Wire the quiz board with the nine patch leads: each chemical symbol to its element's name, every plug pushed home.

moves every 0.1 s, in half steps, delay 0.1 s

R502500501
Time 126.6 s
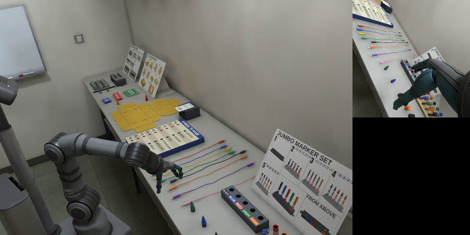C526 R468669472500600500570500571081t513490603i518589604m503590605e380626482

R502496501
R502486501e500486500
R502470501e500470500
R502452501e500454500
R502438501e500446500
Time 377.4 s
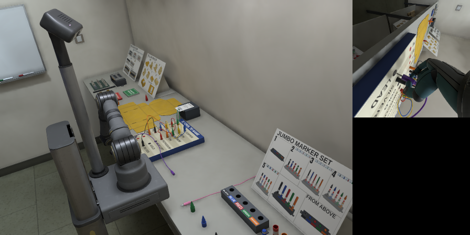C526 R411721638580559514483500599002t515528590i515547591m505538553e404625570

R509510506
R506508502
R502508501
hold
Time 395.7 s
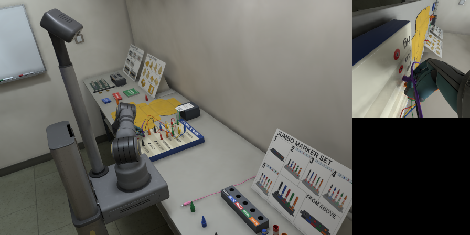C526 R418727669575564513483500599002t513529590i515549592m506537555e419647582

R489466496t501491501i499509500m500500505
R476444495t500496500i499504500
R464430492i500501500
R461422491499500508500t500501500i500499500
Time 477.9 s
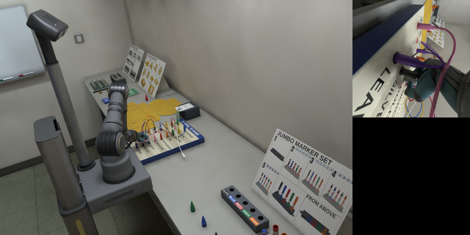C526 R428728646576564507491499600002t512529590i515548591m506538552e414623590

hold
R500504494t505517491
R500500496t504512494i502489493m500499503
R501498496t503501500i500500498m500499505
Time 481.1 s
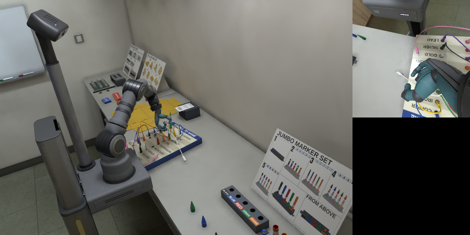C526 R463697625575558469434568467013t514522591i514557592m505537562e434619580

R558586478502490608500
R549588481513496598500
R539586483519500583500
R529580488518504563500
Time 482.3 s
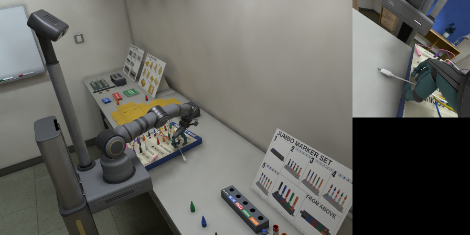C526 R473727621507597478406500467013t514521591i514557592m505537562e455656580

hold
R501480498
R501460498
R501432498
R501412498
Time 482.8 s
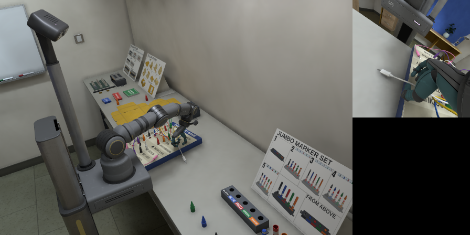C526 R473725621507597479406500467013t514521591i514557592m505537562e455654579

R501400498
R499396497
R501404498
R501418498
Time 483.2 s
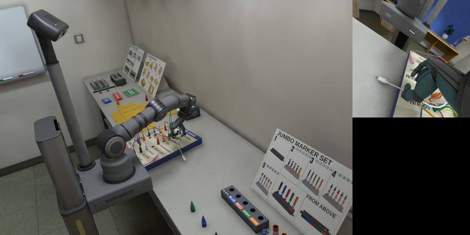C526 R473711621508597479406500467013t514521591i514557592m505537562e455645577

R501446498
R501470498
hold
hold
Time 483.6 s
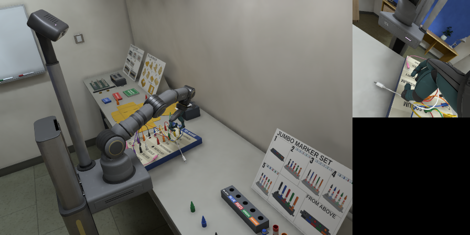C526 R473701621508597479406500467013t514522591i514557592m505537562e455640576

hold
hold
B500499500
B503492500
B509478500
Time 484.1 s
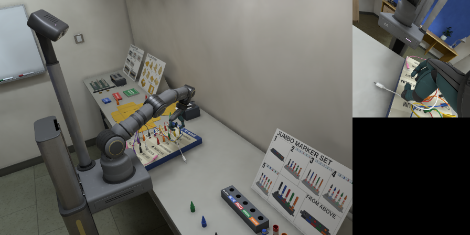C526 R473700621507597479406500467013t514521591i514557592m505537562e455640576

B515464500
B518455500
B519453500
B517458500
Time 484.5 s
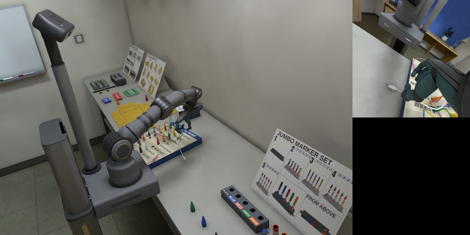C526 R484700610507597479406500467013t514521591i514557592m505537562e465640566

B513468500
B507483500
hold
hold
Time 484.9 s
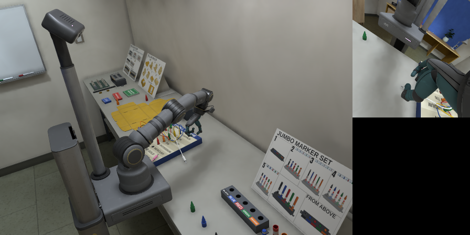C526 R495700600507597479406500467013t514521591i514557592m505537562e476640556

hold
hold
hold
hold
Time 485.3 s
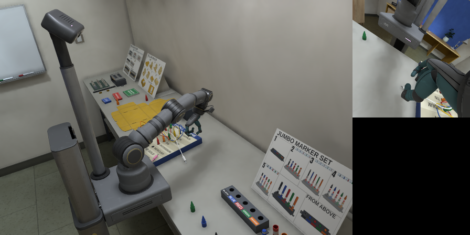C526 R494700600507597479406500467013t514521591i514557592m505537562e476640556

R484500498497488497500
R465502497493476491500
R442504494489458485500
R428504493487442478500
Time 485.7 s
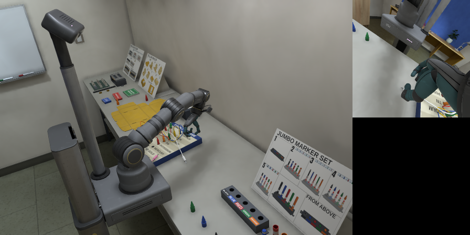C526 R492701600512597477408502460013t514521591i514557592m505537562e475639556

R415506492488426471500
R409506490487414467500
R408508489490404466500
R408508487491396464500
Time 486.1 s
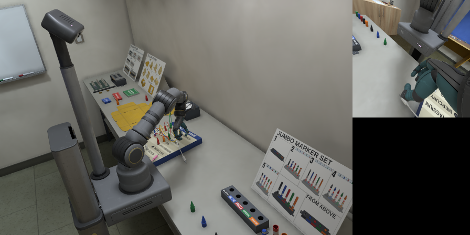C526 R479702600535591480432510427013t514521591i514557592m505537562e468629558

R413510487493392469500
R415510485492390471500
R418512484492388477500
R421514483490388481500
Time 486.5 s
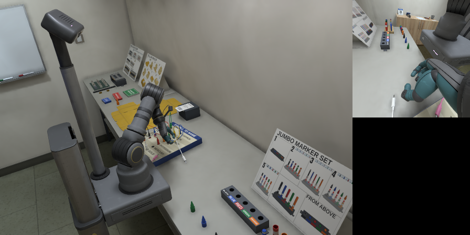C526 R466703599556583504487514402013t514522591i514557592m505537562e457620560

R419516482491388486500
R418518484489390489500
R420520485488394493500e461480495
R421524488486400497500
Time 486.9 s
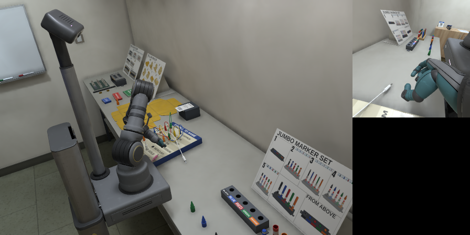C526 R453706597551579534547507412013t514522591i514557592m505537562e447614559

R425530487486414499500
R431534490485428500500
R441540491488448502500
R453542494490466503500
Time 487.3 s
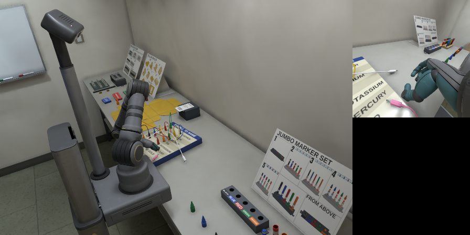C526 R440711597533582547582501442013t514522591i514557592m505537562e443612560

R467542496495482502500
R480540496
R490528498499496502500
hold
